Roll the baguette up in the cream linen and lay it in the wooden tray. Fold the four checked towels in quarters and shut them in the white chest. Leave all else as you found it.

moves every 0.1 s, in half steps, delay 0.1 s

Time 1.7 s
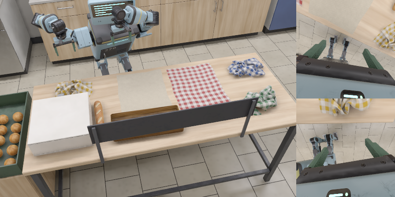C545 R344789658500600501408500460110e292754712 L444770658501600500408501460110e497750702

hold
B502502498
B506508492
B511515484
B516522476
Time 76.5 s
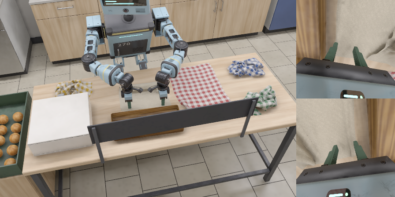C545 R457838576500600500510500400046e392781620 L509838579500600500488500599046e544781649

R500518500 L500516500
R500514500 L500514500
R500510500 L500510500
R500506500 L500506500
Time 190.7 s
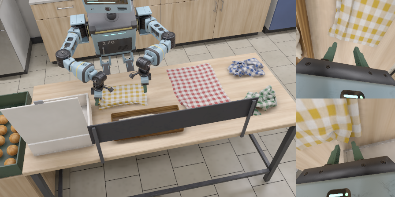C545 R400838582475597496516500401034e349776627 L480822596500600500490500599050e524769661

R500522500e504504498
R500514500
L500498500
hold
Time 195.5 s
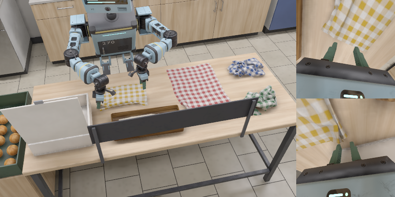C545 R405833570475597496516500401026e363775626 L476821603500600499464501593050e527768663

R506478500 L480498529502476500500
R506486502500498500503 L483498527500476500500
R508492502504486498500 L481500523498476500500
R512496503506474496504e500492500 L479500519498476502500e504494504
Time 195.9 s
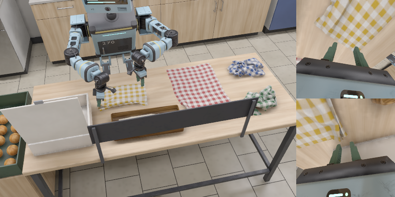C545 R407828570475597496518500402029e364772626 L472821610500600499448501585050e529768664

R516498505508468494500 L477502519498476502500e502492502
R520498507508466494500 L475502519496476502500
R526498509508466492500 L471504518496474502500
R530498510508468492504 L469506518496474502500
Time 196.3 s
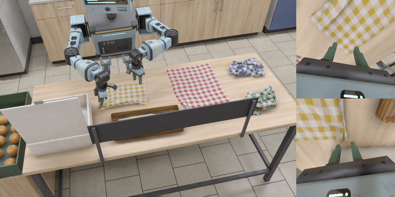C545 R411828572480598497541505409030e364771626 L467821614499600497433502574050e529766664

R534500510508468494500 L467508518498476502500
R535500512506468494500 L467506516498476502500
R537500514506466492500 L467506516496476502500
R537498514508466492504 L465506516496474502500
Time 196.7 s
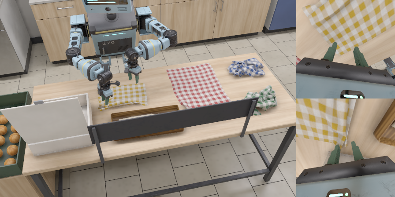C545 R418828574486599498563508422034e367772627 L460822618499600494420502559050e527767663

R539498514508468494500 L465508516496474502500
R541498514508468494500 L465508514496476502500
R539500516508468494500 L465506514496476502500
R539500516508466494504e528496506 L465506514498474502500e478494493
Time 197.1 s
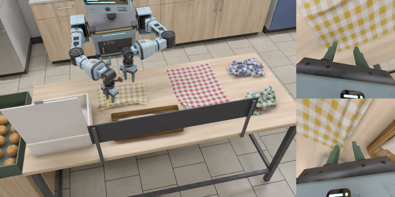C545 R425827577490599502578509438038e372773627 L453824621499600491411503545050e524767661

R537500514506466494500 L467508512498476502500
R537498514506468492500 L469506510496476502500
R535500514508468492500 L471508510496476502500
R533498512508468494504 L473506509496474502500
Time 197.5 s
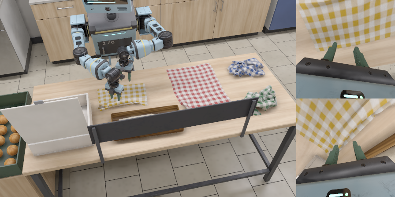C545 R435827581495600506593507463042e378773628 L445825624500599488403503525050e519767659

R529500512508468494500 L475506509496474502500
R527500512508466494500 L478504507496476502500
R522500509506466494500 L482504505496476502500
R518498509506468492504 L488502505496476502500
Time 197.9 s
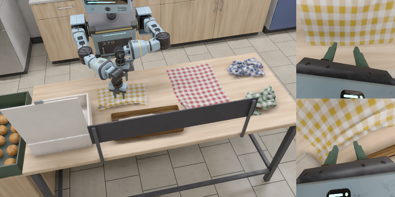C545 R440827583496599511599505485046e386774630 L440827626501599485400502508050e515767657

R512500507508468492500 L492502504496474502500
R508500502508470494500 L494502502496476502500
R504500500504480496500 L498502500498486502500
L500500500
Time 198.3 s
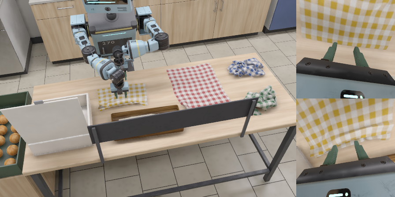C545 R443827585498599517600500509050e392774633 L438827626502598483401500490050e512768656

hold
R500500500
R500500500500504502500 L502500498500502500500
R496498500496516502500 L508500496504514498500e504492502
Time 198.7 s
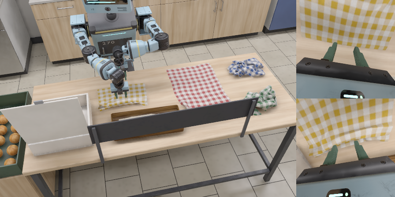C545 R443827585498598517599499512050e392774633 L438827626502598483401500488050e513768656

R488498497494528502500 L516498493506528498500
R476498495494534502500 L529496488508536498500
R472498492494534502500e447494483 L541496484508536498500
R464496490494536502500e441490485 L555496477508536498500
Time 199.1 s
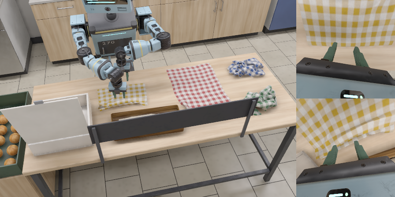C545 R440827584500599513600501491050e385774630 L443827624500599487400501509050e516767657

R458494490494536502500 L562494473508534498500
R455494490494534502500 L564494469508534498500
R453494489494534502500 L566494468508534496500
R455494490494536502500 L564496467508536496500
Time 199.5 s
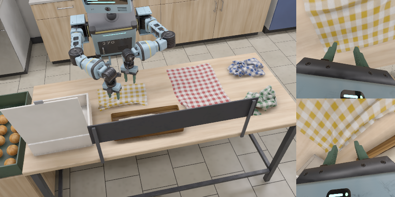C545 R432826582501600508595502469050e372773627 L455826619499600492405501531050e524768661

R456496490492536502500 L558496465506536498500
R460498492492534502500 L550496467506536498500
R464498492494534504497 L540498468506536498500e496494498
R468500492496534506500 L528500467504534498500
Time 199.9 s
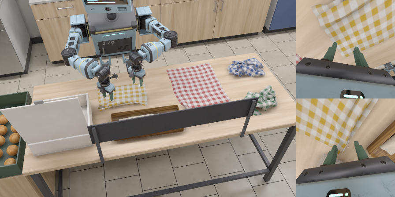C545 R422825579501600501581500442050e360773626 L468825611499600499419500558050e528769663

R472502492496532506497 L524500467502534498500
R474506495496530508500 L520504467500534498500
R474504493495532510497 L520504463500536500500
R474504493496532508500 L520506463500536500500
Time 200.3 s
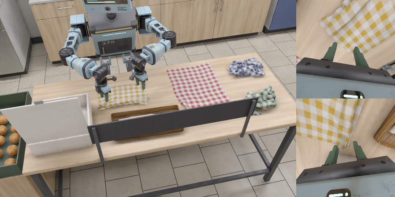C545 R416825577495600497565501424041e356772627 L474825603500600500437500577050e525769662

R476506495496532508497 L518508463498534500497
R476508495498532508500e498494500 L516510465498534500500
R480510495498532508497 L514510469500534500500
R482510495496532508500 L514512473500534500500
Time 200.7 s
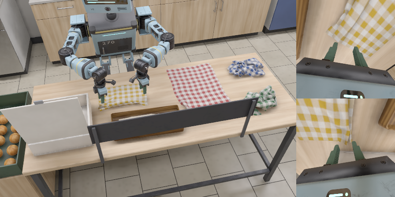C545 R410827576488599496544502410035e355771627 L477827595500600500459500591047e522771660

R484510497496532508497 L511512477498536500500e486498493
R486512497496532508500 L507514482500536500500e488502495
R490514499496530508500 L505512488500532500500e492504498
R492522500498518506500 L502522496500518500500e498510500
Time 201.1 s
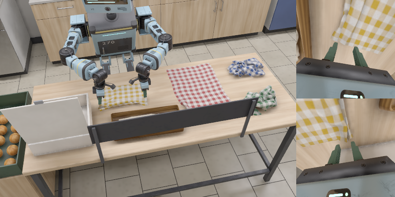C545 R407829575482598496521500402032e356772626 L479830591500600500484500599047e519772658

R496524498 L500526498498506500500e500514498
R496536500 L500540500e502522502
R498538500 L500540500
R500532500 L500532500
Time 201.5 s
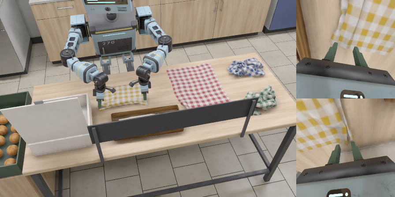C545 R406834575479598497516500401032e357775626 L479835591500600500490500599047e518775658

R500524500 L500526502
R498510500 L500512500
R500504500
hold
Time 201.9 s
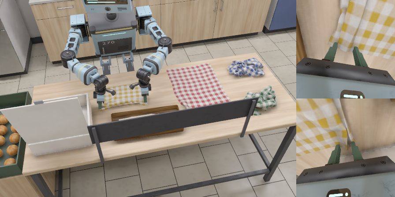C545 R406839575480598497516500401032e357777626 L480841591500600500489500599047e518778658

hold
R500500500500500500468 L500500500500500500460
L500500500500500500460
L500500500500500500460
hold
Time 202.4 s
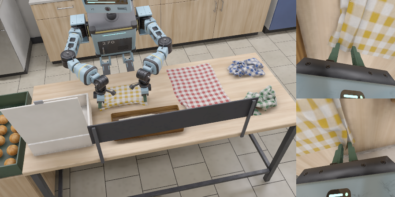C545 R406840575480598496516500401008e357777626 L480841591500600500489500599027e518778658

hold
hold
hold
hold
L500492498500500500515
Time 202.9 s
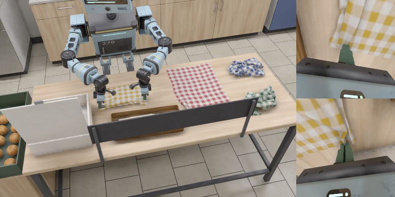C545 R406840575480598496516500401003e357777626 L480841591500600500489500599000e518778658

L500484498500500500530
L500480498
L500482498500500500528
L500490496
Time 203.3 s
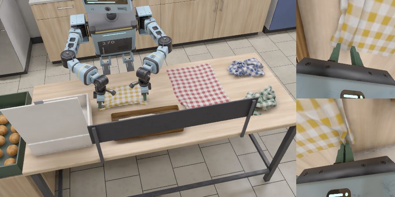C545 R406840575480598496516500401003e357777626 L480838590500600500489500599037e518777658

L500498498500500500520
L500500498
L500500498
hold
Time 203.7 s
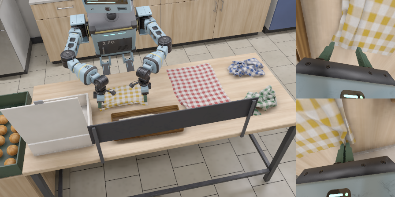C545 R406840575480598496516500401003e357777626 L480837590500600500489500599064e518776658

hold
L500506500
L500512500
L500518500
L500520500
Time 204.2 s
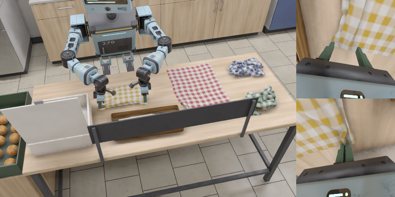C545 R406840575480598496516500401003e357777626 L479838590500600500489500599064e517777658

L500518500
L500514500
L500508500
hold
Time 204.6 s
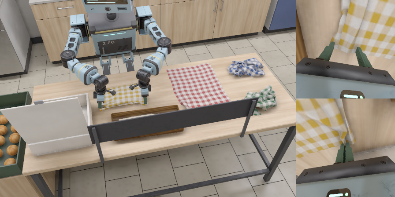C545 R406840575480598496516500401003e357777626 L479841590500600500489500599064e517779658

hold
L500500500500500500460
L500500500500500500460
L500500500500500500460
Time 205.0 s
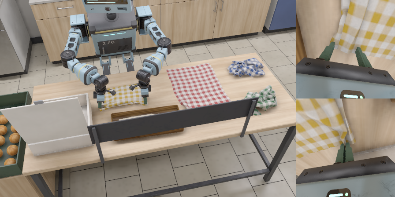C545 R406840575480598496516500401003e357777626 L479842590500600500489500599056e517779658

L500500500500500500460
hold
hold
hold
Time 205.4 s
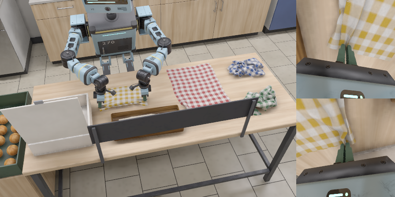C545 R406840575480598496516500401003e357777626 L479842590500600500489500599003e517779658

hold
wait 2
R500492502 L500494502
R500484506 L500486506
R499474510 L499472510
